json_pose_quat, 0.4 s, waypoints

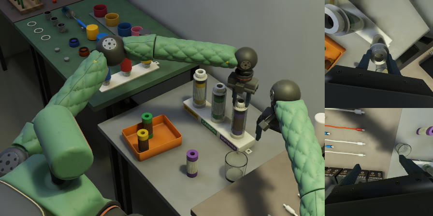R 591 -454 233, 0 0 -100, 0 100 0, 110. L 838 -206 125, 1 0 -100, 12 -99 0, 42. Camera -467 -785 1292, 61 45 -65, 58 -81 -2
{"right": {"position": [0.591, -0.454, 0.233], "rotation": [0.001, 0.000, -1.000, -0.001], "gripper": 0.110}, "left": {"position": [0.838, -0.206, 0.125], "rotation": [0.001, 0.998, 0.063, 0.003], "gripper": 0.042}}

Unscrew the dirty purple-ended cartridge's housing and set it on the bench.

{"left": {"position": [0.838, -0.207, 0.126], "rotation": [0.000, 0.868, 0.497, 0.002], "gripper": 0.030}}
